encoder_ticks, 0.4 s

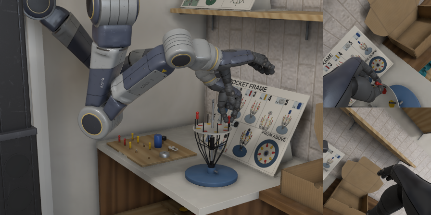R joints -74 15 135 137 45 -78 -46, 380 -360 377, 57 -9 -82, 81 -14 58, 96, tips 15 -12 123, 21 106 124, 4 106 125, -13 107 122, -28 104 102. L joints -18 48 -45 61 8 -69 41, 549 -142 213, 0 0 -100, -95 31 0, 0, tips 15 -38 124, 16 -55 125, 7 -45 63, -10 -43 56, -22 -42 51. Torso joints 716. Base. Camera -487 -1110 597, 60 76 -24, 78 -62 0
1209,2215,3586,3608,2560,1156,1525,96,15,-12,123,21,106,124,4,106,125,-13,107,122,-28,104,102,1845,2592,1541,2738,2139,1268,2516,0,15,-38,124,16,-55,125,7,-45,63,-10,-43,56,-22,-42,51,716,0,0,2048

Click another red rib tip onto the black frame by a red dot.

1210,2214,3586,3609,2560,1155,1525,96,15,-12,123,21,106,124,4,106,125,-13,107,122,-28,104,102,1845,2596,1543,2742,2143,1259,2513,1,15,-35,124,15,-58,125,7,-45,63,-11,-42,56,-22,-42,51,716,0,0,2048
